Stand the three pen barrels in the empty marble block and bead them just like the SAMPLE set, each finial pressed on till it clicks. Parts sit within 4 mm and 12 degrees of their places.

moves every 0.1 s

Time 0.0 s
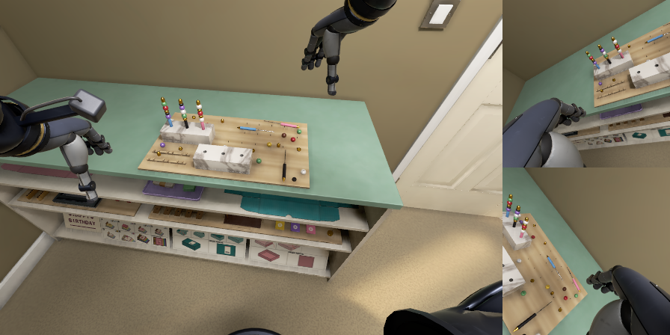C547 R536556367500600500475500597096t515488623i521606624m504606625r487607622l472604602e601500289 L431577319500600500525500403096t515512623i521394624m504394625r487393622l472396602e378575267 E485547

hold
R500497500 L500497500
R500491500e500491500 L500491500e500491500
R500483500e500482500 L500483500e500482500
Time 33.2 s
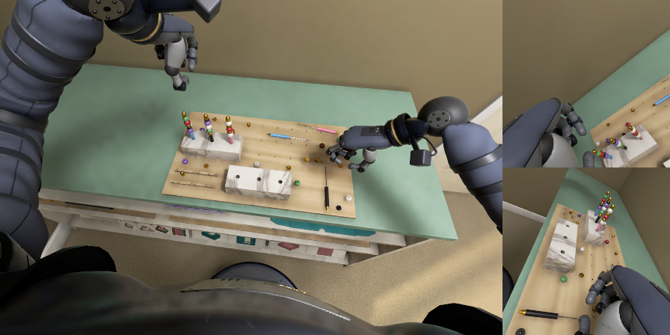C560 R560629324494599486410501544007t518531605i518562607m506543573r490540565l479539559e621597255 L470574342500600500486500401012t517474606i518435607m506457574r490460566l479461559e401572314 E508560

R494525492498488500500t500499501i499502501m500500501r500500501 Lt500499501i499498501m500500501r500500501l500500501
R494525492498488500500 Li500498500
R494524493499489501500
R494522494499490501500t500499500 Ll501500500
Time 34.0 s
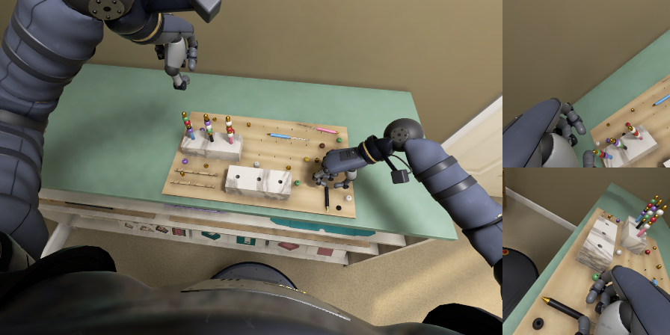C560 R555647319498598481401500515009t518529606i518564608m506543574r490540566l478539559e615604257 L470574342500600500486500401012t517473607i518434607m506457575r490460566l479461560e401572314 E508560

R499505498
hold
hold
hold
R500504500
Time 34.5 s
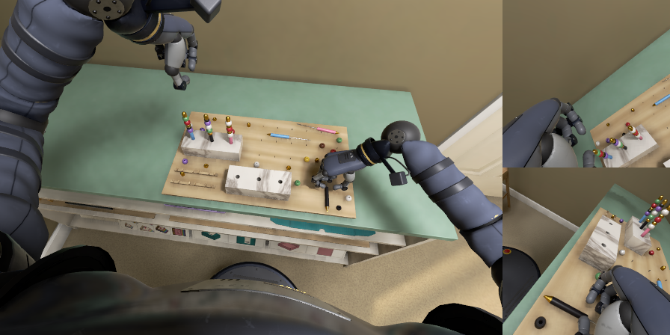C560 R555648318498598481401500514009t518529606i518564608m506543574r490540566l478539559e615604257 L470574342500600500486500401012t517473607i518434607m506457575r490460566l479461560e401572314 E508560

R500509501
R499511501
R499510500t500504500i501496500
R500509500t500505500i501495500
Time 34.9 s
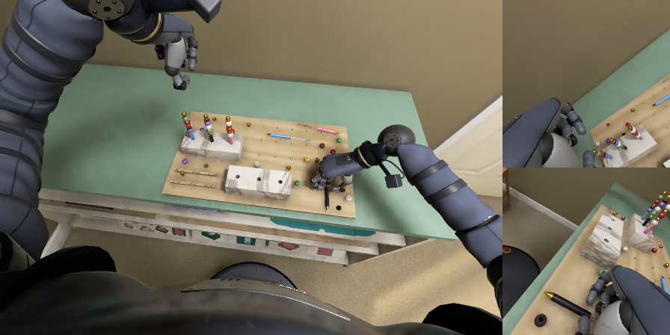C560 R555653318498598481401500514008t518530606i518563608m506543574r490540566l478539559e614605257 L470574342500600500486500401012t517473607i518434607m506457575r490460566l479461560e401572314 E508560

R500508500i501495500
R500505500i500495500
Rt500501500i500495500
Rt500502500i500498500
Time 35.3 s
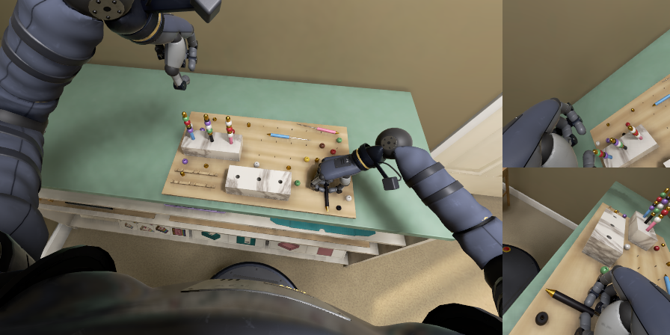C560 R555655319498598481401500514001t518534606i518557608m506543574r490540566l478539559e613606257 L470574342500600500486500401012t517473607i518434607m506457575r490460566l479461560e401572314 E508560

Rt500501499i500498499r500500499
Rt500504497i501495497m500500497r500500497l501501498
Rt501507496i502492495
Rm500500497r500500497l501501497
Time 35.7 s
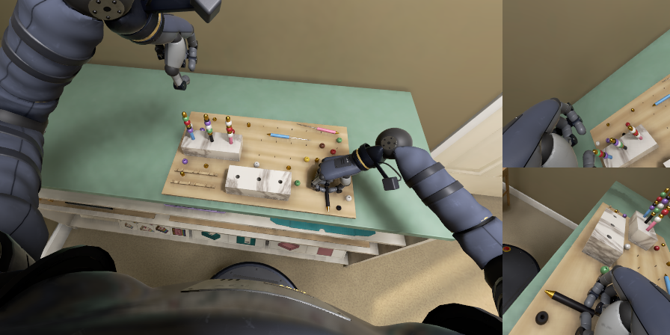C560 R555655319498598481401500514000t518535605i519556607m506543572r490540564l479539558e613606256 L470574342500600500486500401012t517473607i518434607m506457575r490460566l479461560e401572314 E508560

Rt501509496i501492496m500500497r500500497
R500498500i501492497m500500497r500500497l500500498
R500492500m500500497r500500497l500500498
R500486500m500500497r500500497l500500498
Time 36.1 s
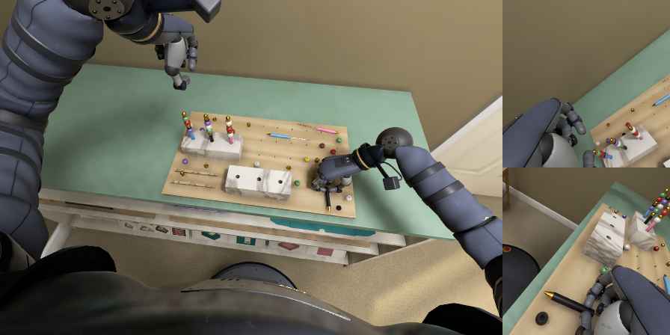C560 R555653319498598481401500514000t518535606i519555608m506543568r490540560l479540555e614606257 L470574342500600500486500401012t517473607i518434607m506457575r490460566l479461560e401572314 E508560

R497483500502500500500
R493483500504500500500m500500497r500501497l500501498
R490486500509500499500
R487487500514500498500
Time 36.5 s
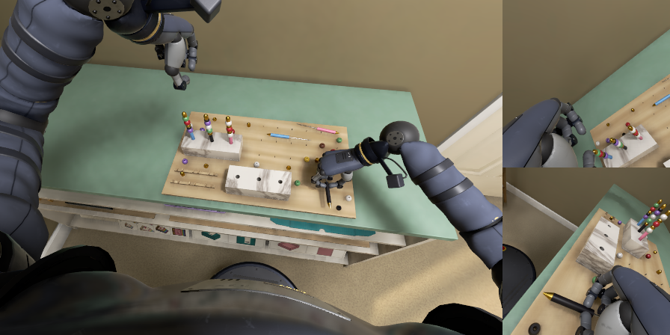C560 R552647319499599488401500514000t518535606i520555608m506543564r491541557l479541552e615604256 L470574342500600500486500401012t517473607i518434607m506457575r490460566l479461560e401572314 E508560

R484487499516500498500m500501499r499501499l500501499
R483485499518500498500
R481485499518500498500
R481484499518500498500m500501499r500502499l500500499
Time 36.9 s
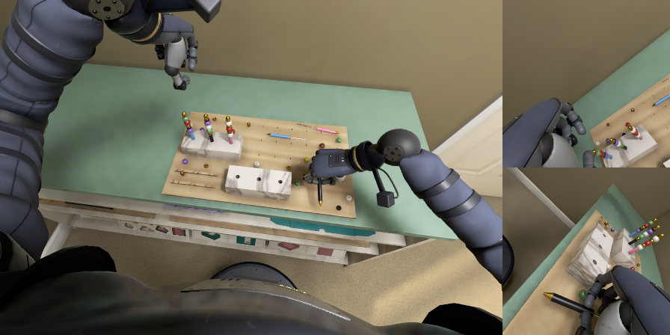C560 R545640320502599514401500514000t518535606i520555608m506544563r490542556l478542552e617604252 L470574342500600500486500401012t517473607i518434607m506457575r490460566l479461560e401572314 E508560

R481485499518500498500
R481485500518500498500
R481486500518499498500
R481486500518499497500
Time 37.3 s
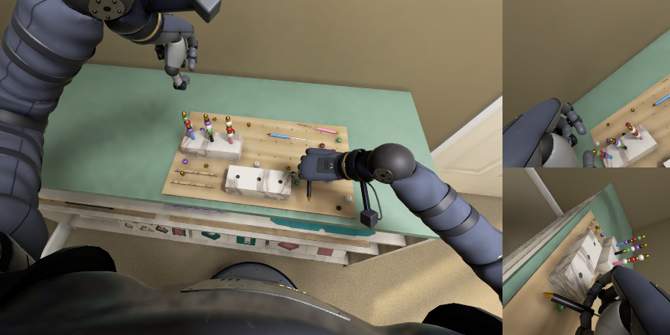C560 R537634321505591540401500513000t518535606i520555608m506545563r490543556l478542551e615607249 L470574342500600500486500401012t517473607i518434607m506457575r490460566l479461560e401572314 E508560

R481486499518500497500
R481485500519500498500
R481486500519500498500
R482487500518500498500
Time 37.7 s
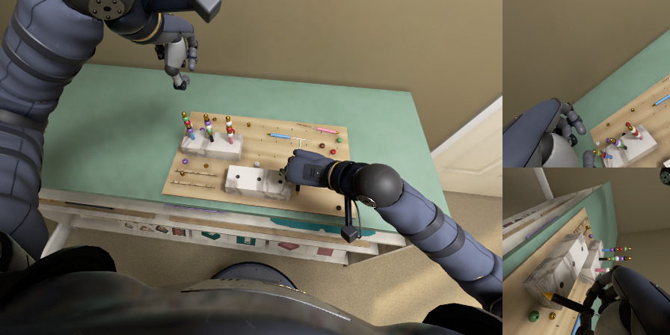C560 R529627322508577564401500513000t517535606i520555608m506545563r490543556l478542551e610612246 L470574342500600500486500401012t517473607i518434607m506457575r490460566l479461560e401572314 E508560

R485490500518500498500
R486493500518500497500
R480495501518500497500
R472496502519500498500
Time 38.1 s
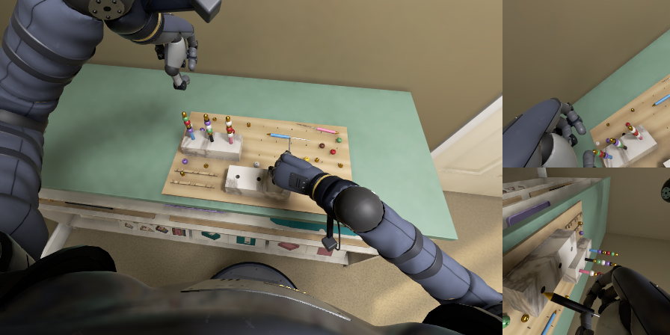C560 R522623323511557582401500513000t517535606i520555608m506545563r490543556l478542551e603619241 L470574342500600500486500401012t517473607i518434607m506457575r490460566l479461560e401572314 E508560

R471499502519500498500
R474501502518500497500
R478502502518500497500
R480502501516500498500
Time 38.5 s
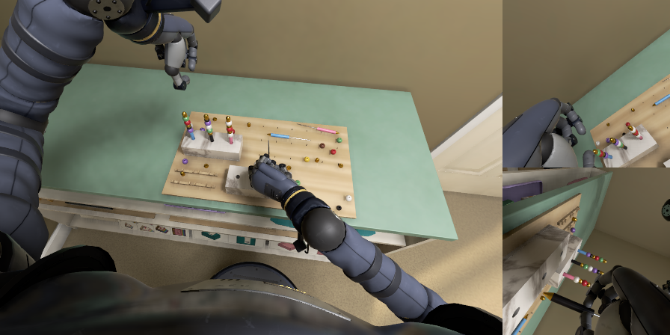C560 R510622324513532594401500513000t517535606i520555608m506545563r490543556l478542551e590627234 L470574342500600500486500401012t517473607i518434607m506457575r490460566l479461560e401572314 E508560

R484502500512500499500
R489501501508500499500t503509496i501492495
R495501501504500499500
hold
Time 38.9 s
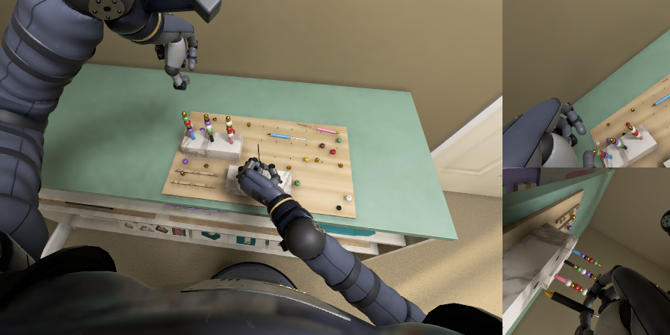C560 R505622325513520597401500514000t519536606i520555607m506545563r490543556l478542551e584630229 L470574342500600500486500401012t517473607i518434607m506457575r490460566l479461560e401572314 E508560

hold
hold
R501503500502500502500
R501507500503500504500
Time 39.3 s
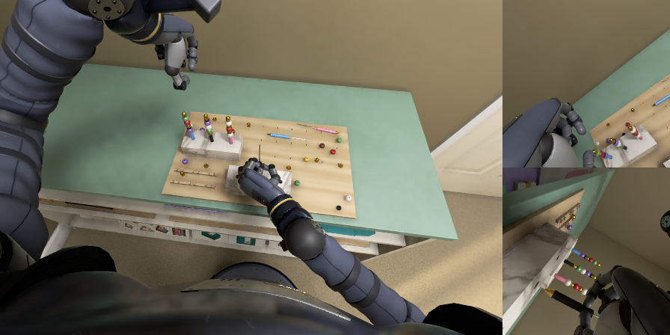C560 R505622325513518597401499513000t519536606i520555607m506545563r490543556l478542551e584629228 L470574342500600500486500401012t517473607i518434607m506457575r490460566l479461560e401572314 E508560

R501510499502500503500
R501510499502500501500
R500510500
R500511500500500500500
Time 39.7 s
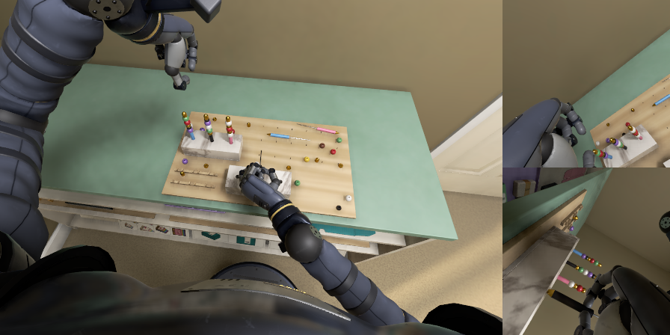C560 R505627325512516598401496513000t519536606i520555607m506545563r490543556l478542551e582630223 L470574342500600500486500401012t517473607i518434607m506457575r490460566l479461560e401572314 E508560

R500513500499500499500
R500515500498500498500t500506497i500494497
R500515500497500497500t500502499i500498499
R500514500t500499500i500501500
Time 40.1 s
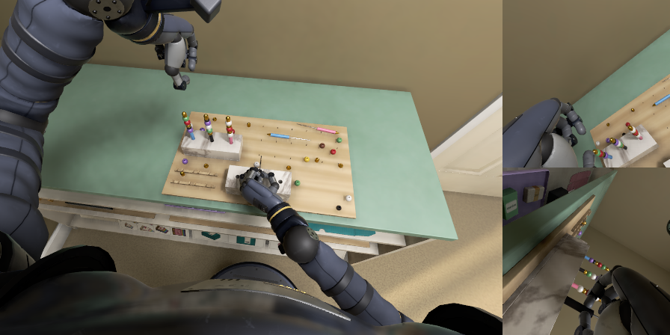C560 R506633325513518597401499513000t519535606i519555608m506545563r490543556l478542551e581630222 L470574342500600500486500401012t517473607i518434607m506457575r490460566l479461560e401572314 E508560

R500509500499500499500t501498500i501502500
Rt500497500i500503500
Rt500496500i500504500
R500500500t499495501i499507500m500499505r500498504l500499504
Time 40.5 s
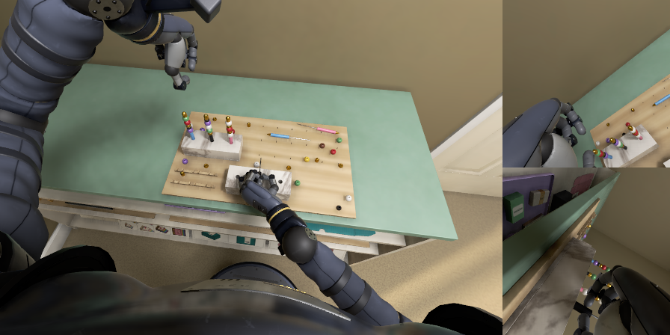C560 R505635325513519597401500513005t519532606i519558608m506545563r490543556l478542551e581630221 L470574342500600500486500401012t517473607i518434607m506457575r490460566l479461560e401572314 E508560

Rt499498500m500498507l500499503
Ri499503500m500498508r500498506l501498505
Ri499501500m500500506l500500503 L501501500t500499499
R500497496m500501504r500500504l500501503 L506505502t500497499i500502500m500500499r500500499l500500499e501498502
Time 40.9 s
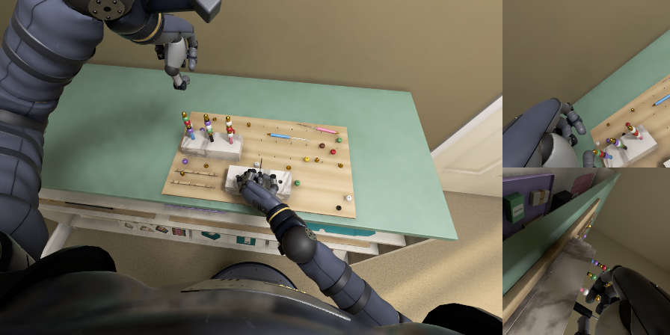C560 R505635325513519597401500513009t518529606i518564608m506543571r490541561l478540555e581630221 L470574342500600500486500401012t517473607i518434607m506457575r490460566l479461560e401572314 E508560

R499495491r500500502l500500502 L512510505500501499500t500498500m500499500e501494502
R498492487r500500502 L520516508t500498499i500502499m500500499e501493503
R499491485499500500500m500500501r500500502 L527522510500501498500t500501500i500500501m500500501e505492505
R505492490496501501500l501500501 L531526512499502498500t500499500i500502500m500500499e509497507
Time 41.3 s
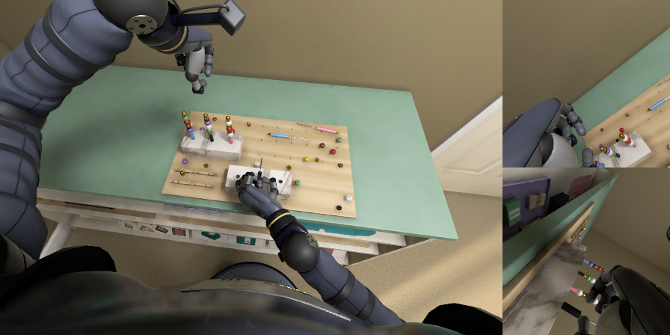C560 R505632321513519597401500513010t518529606i518565608m506544573r490541564l478540558e582629218 L477579345501600500485500401009t517470606i518435607m506456574r490460566l479461559e402569316 E508560

R512494496493501502500r500499501 L531527513499502498500t501496499i501505499m500500497r500500497l500500498e516506508
R519493500488502503500 L532527513500501497500t500500501i500501500m500500501r500500501l500500501e521512508
R524492500485502504500l500499501 L533528512500501497500t500502501i500498501m500500502
R526491499483502505500 L532527512500502498500
